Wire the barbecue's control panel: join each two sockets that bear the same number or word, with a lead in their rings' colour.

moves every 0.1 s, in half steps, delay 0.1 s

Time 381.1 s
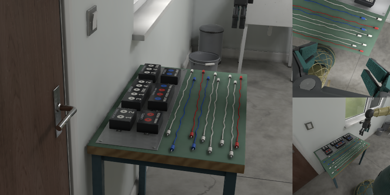C524 R603620725500600500522500598112e701554794

hold
B498500506
B494500521
R499498496 B490500538
B488499549
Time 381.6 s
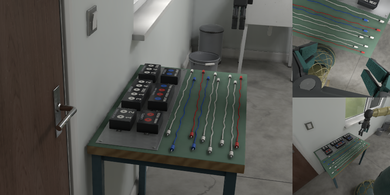C524 R600620717500600500516500599112e693554792

B488499548
R500500498 B491500536
B495500517
R503500504
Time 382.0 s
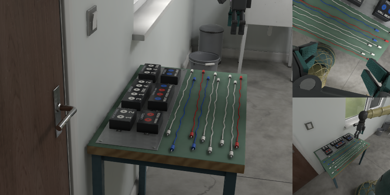C524 R595620701500600500505500600112e680553786

hold
hold
hold
R500500498
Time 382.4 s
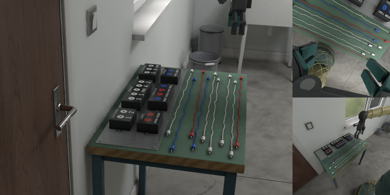C524 R595620702500600500506500600112e680554786

hold
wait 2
R496498513503494495460
R490498530509488489460
R481496551516478482460
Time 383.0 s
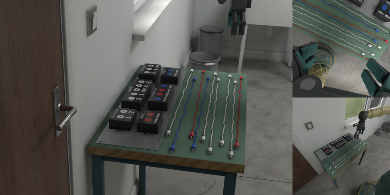C524 R595620704503600502503498600110e679553786

R475496570521470475460e465498482
R473498580524466470460e459500479
R469504585526464468466e456498474
R467512583526464468500e460480461
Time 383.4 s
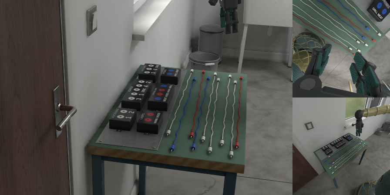C524 R589619720519596519478485597039e671553781

R467518581526464468500e466452440
R469524581528462470500e469432419
R469528581528462470500e465430408
R467534581528462470500e458448413
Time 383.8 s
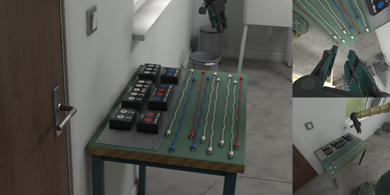C524 R582624738533584543449477583028e664542766

R467540581526462470500e452464416
R467546583526462470500e449488436
R469550581526462470500e447512463
R466558579526462470500e444528477
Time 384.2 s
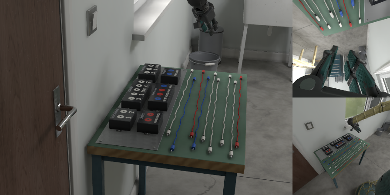C524 R575633756535566567424479561028e653539753

R466566579526460470500e445534481
R468576577526460470500e443540481
R470584575526462470500e439546482
R473590566523468475500e440554486
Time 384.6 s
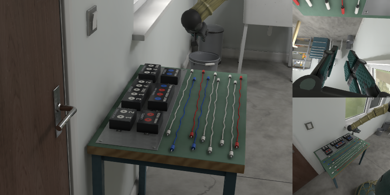C524 R568648773527544586407490534028e640548749

R477594552517474479500e442556490
R488590530510482486500e451554495
R496584513505490495500e461550497
R500572502e469544498
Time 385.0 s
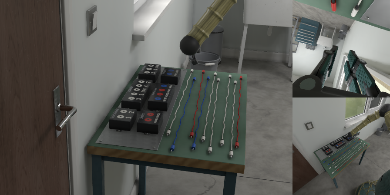C524 R564668782518531593402500519028e629560748

R500558500500498500500e476536499
R500540498e484524500
R502524498e490516501
R502510498
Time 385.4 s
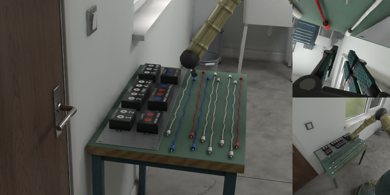C524 R564679783517530594402500517028e625566747

R500502500
R500500500
hold
R500500498500500500492
R500498498
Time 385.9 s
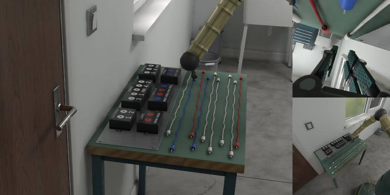C524 R564680783516531594401500517028e625566747

R499498496
R499500496
R497502496
R497508496
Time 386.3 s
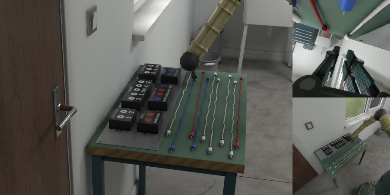C524 R564680782516531594401500517020e624567747

R500516498
R500524500
R500528500
R502528498e491522505
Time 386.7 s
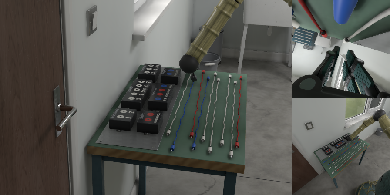C524 R563685782516531594402500517020e622570746

R502526498
R500520500
R498512500
R500506498
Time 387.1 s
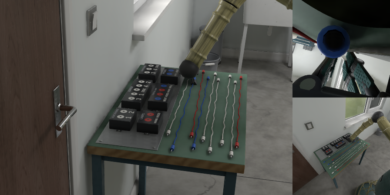C524 R563690782517530594402500517020e620573746

hold
hold
R500506500498500500480
hold
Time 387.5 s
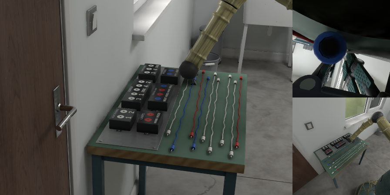C524 R563690782517530594402500517020e620573746

hold
hold
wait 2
R498494500
R498480500
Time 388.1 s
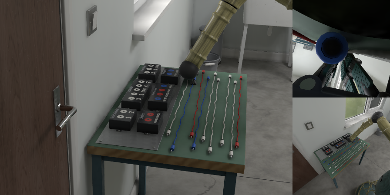C524 R564690782517530594402500518012e620573746

R498456498497502505500e524470511
R495436493493506509500e532462516
R481428480488516518500e532460514
R463426465483524524500e525468509
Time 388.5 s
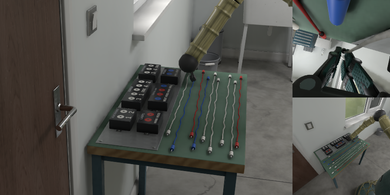C524 R562679781518535592402496521012e626565749

R447434453480528531500e517478506
R442446447478528533500e508490503
R440460444477530535500e500498500
R440472442477530535500e496506499
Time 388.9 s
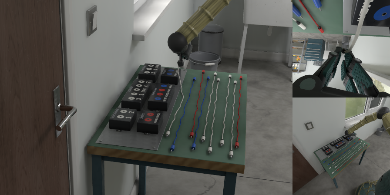C524 R551666770526554580412479543012e628562749

R440482442476530533500e492512499
R442490441476530533500e490518501
R444494441477530535500
R444496441477530535500
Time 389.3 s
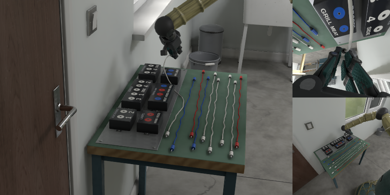C524 R538663758526574562432468566012e626566749

R444496441477528535500
R446498441477528537500e497512508
R450500442477530537500
R450500446475530536500
